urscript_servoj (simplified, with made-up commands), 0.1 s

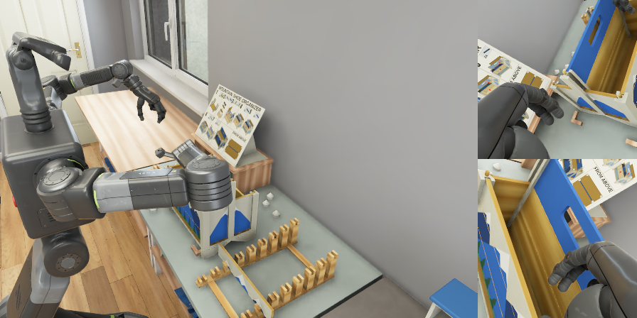R joints 103 38 -110 120 63 -46 53, 414 -40 1046, 0 3 -100, 74 67 2, 36, tips 15 21 125, 24 72 125, 7 72 125, -10 40 66, -21 39 60. L joints 106 84 -88 113 105 -69 -10, 392 342 1172, 0 0 -100, -77 64 0, 60, tips 15 -9 124, 24 -84 125, 6 -84 125, -10 -40 66, -21 -39 60. Torso joints 385. Base. Camera -2 -944 1719, 48 73 -49, 85 -53 4
right: servoj([1.7922, 0.6692, -1.9211, 2.0944, 1.0962, -0.8086, 0.9298])
right: rq_move(160)
right: set_thumb([0.015, 0.021, 0.125])
right: set_index([0.024, 0.072, 0.125])
right: set_middle([0.007, 0.072, 0.125])
right: set_ring([-0.010, 0.040, 0.066])
right: set_little([-0.021, 0.039, 0.060])
left: servoj([1.8522, 1.4742, -1.5329, 1.9761, 1.8346, -1.2129, -0.1768])
left: rq_move(96)
left: set_thumb([0.015, -0.009, 0.124])
left: set_index([0.024, -0.084, 0.125])
left: set_middle([0.006, -0.084, 0.125])
left: set_ring([-0.010, -0.040, 0.066])
left: set_little([-0.021, -0.039, 0.060])
set_torso([0.385])
set_base([0.000, 0.000, 0.0000])

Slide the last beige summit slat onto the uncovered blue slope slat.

right: servoj([1.8286, 0.7486, -1.9596, 2.0457, 1.3558, -0.6787, 0.4977])
right: rq_move(161)
right: set_middle([0.007, 0.071, 0.125])
left: servoj([1.8522, 1.4751, -1.5332, 1.9755, 1.8353, -1.2126, -0.1791])
left: rq_move(97)
left: set_thumb([0.015, -0.010, 0.124])
left: set_little([-0.021, -0.038, 0.059])
